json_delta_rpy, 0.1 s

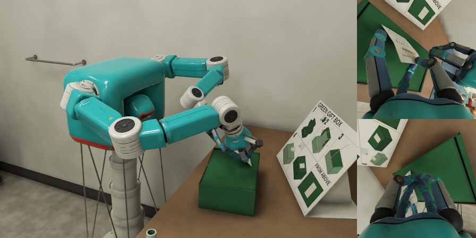R 597 -113 1022, 20 47 -86, -89 -29 -36, 5, tips 0 -9 123, 9 0 123, 0 9 123, -10 0 123. L 530 -66 1032, 76 -10 -64, 65 12 75, 0, tips 0 4 123, 75 0 122, 0 -4 122, -75 0 122. Base. Camera 848 -1068 1524, -43 83 -36, 89 46 0

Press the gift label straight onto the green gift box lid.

{"left": {"position": {"x": -0.6, "y": -1.5, "z": -0.1}, "rotation": {"roll": 0.0, "pitch": -0.2, "yaw": 0.0}}}
